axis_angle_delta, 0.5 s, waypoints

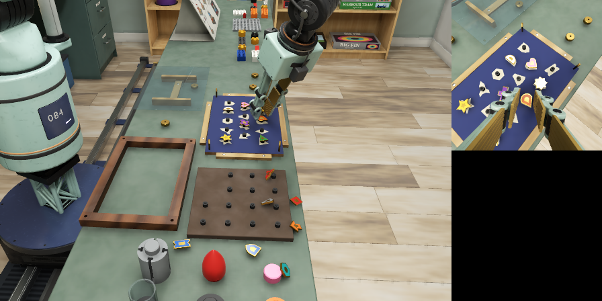R 794 130 55, -34 19 -92, 57 82 -4, 31. Base. Camera 1082 -745 589, -33 73 -60, 91 42 0

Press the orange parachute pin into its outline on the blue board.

position: -0.3 0.1 0.3; rotation: -0.50 -0.87 -0.01 22.8; gripper: 3.0
base: 0.0 0.0 0.0
